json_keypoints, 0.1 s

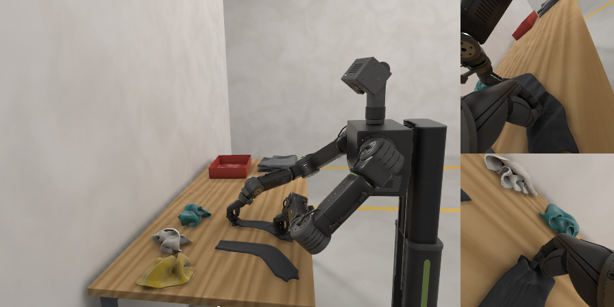R 621 -179 10, 2 0 -100, 100 0 2, 0, tips 12 57 92, 17 38 101, 3 42 102, -10 44 102, -23 46 92. L 380 -85 12, 1 -2 -100, -62 79 -2, 0, tips 12 -44 99, 15 -47 104, 3 -45 103, -11 -44 102, -23 -46 92. Base. Camera 302 1256 676, 21 -95 -22, -98 -20 -6
{"right": {"points": [618.8, -179.4, 129.8, 611.4, -179.5, 9.6, 631.4, -179.4, 10.0], "thumb": [11.8, 57.2, 91.9], "index": [17.0, 38.0, 100.6], "middle": [3.1, 42.4, 101.7], "ring": [-10.2, 43.7, 101.7], "little": [-23.4, 45.9, 91.9]}, "left": {"points": [378.3, -82.3, 131.9, 373.6, -76.7, 11.7, 385.9, -92.4, 12.1], "thumb": [11.9, -44.1, 99.1], "index": [15.1, -47.3, 104.2], "middle": [3.1, -44.6, 102.8], "ring": [-10.5, -44.3, 102.4], "little": [-22.6, -46.1, 92.0]}, "base": [0.0, 0.0, 0.000]}

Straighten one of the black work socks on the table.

{"right": {"points": [619.4, -179.5, 129.8, 611.6, -179.3, 9.6, 631.6, -179.3, 10.0], "thumb": [12.4, 37.6, 104.7], "index": [17.6, 43.6, 105.6], "middle": [3.2, 42.9, 105.4], "ring": [-10.2, 40.5, 101.7], "little": [-23.4, 41.5, 91.9]}, "left": {"points": [378.8, -82.4, 131.3, 373.8, -76.5, 11.2, 386.4, -92.6, 11.6], "thumb": [17.2, -65.3, 84.5], "index": [16.9, -28.5, 96.0], "middle": [4.1, -39.6, 100.8], "little": [-23.1, -45.6, 92.0]}, "base": [0.0, 0.1, 0.000]}
